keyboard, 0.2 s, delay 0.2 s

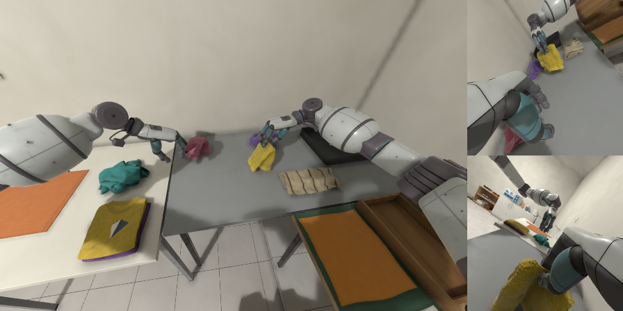R 151 457 592, -47 88 -8, -86 -47 -17, 3, tips 22 40 153, 30 63 155, 7 63 155. L -248 439 481, 8 100 5, -87 9 -49, 36, tips 21 -30 153, 30 -86 155, 6 -86 155. Base. Head -10 42. Camera 1415, 0 67 74, 100 0 0

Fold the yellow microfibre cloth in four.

R> d15 f1 w8 j1 x3
